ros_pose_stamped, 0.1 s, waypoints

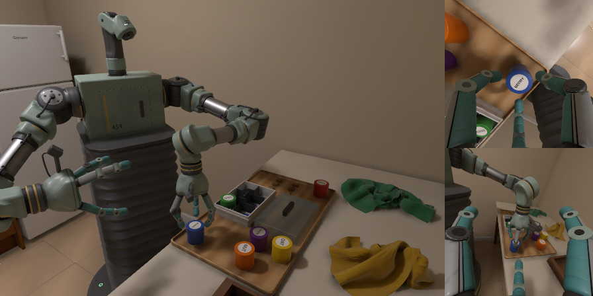R 472 -125 1066, -14 99 -7, 96 11 -27, 142, tips 0 -82 147, 71 41 147, -71 41 147. L 479 69 882, 9 -3 -100, -1 -100 3, 64, tips 0 40 146, 35 -20 146, -35 -20 147. Base. Camera 1115 -216 1384, -80 48 -37, 52 86 -1
right_pose: {position: {x: 0.4718, y: -0.1245, z: 1.0656}, orientation: {x: -0.551, y: -0.480, z: -0.373, w: 0.571}}
right_gripper: {position: 0.1421}
right_thumb: {thumb_x: 0.0000, thumb_y: -0.0818, thumb_z: 0.1467}
right_index: {index_x: 0.0707, index_y: 0.0408, index_z: 0.1467}
right_middle: {middle_x: -0.0707, middle_y: 0.0408, middle_z: 0.1467}
left_pose: {position: {x: 0.4786, y: 0.0689, z: 0.8816}, orientation: {x: 0.999, y: -0.003, z: 0.047, w: 0.013}}
left_gripper: {position: 0.0645}
left_thumb: {thumb_x: 0.0000, thumb_y: 0.0403, thumb_z: 0.1464}
left_index: {index_x: 0.0347, index_y: -0.0204, index_z: 0.1463}
left_middle: {middle_x: -0.0348, middle_y: -0.0201, middle_z: 0.1467}
base: {forward: 0.0000, left: 0.0000, turn_left: 0.000}

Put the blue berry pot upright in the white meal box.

right_pose: {position: {x: 0.4717, y: -0.1246, z: 1.0657}, orientation: {x: -0.551, y: -0.481, z: -0.373, w: 0.571}}
left_pose: {position: {x: 0.4782, y: 0.0686, z: 0.8651}, orientation: {x: 1.000, y: -0.003, z: 0.004, w: 0.000}}
left_gripper: {position: 0.0646}
left_thumb: {thumb_x: 0.0000, thumb_y: 0.0409, thumb_z: 0.1464}
left_index: {index_x: 0.0349, index_y: -0.0207, index_z: 0.1463}
left_middle: {middle_x: -0.0350, middle_y: -0.0198, middle_z: 0.1468}
base: {forward: 0.0004, left: -0.0003, turn_left: 0.000}
